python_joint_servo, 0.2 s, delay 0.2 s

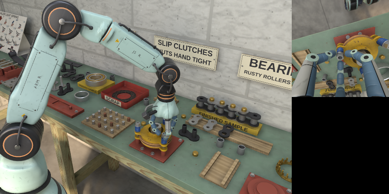R joints 40 12 106 9 53 -90, 336 -287 113, 0 -1 -100, 71 71 0, 27, tips 0 -22 147, 18 11 146, -18 11 146. Torso joints 160. Base. Camera -337 -685 707, 71 51 -49, 59 -81 0
arm.servo_j([0.704, 0.217, 1.847, 0.153, 0.926, -1.571])
arm.gripper.move(0.027)
arm.move_thumb(0.000, -0.022, 0.147)
arm.move_index(0.018, 0.011, 0.146)
arm.move_middle(-0.018, 0.011, 0.146)
torso.move(0.160)
base.move(0.000, 0.000, 0.000)

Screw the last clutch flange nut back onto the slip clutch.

arm.servo_j([0.706, 0.217, 1.847, 0.160, 0.926, -1.988])
arm.move_thumb(0.000, -0.021, 0.146)
arm.move_index(0.019, 0.011, 0.147)
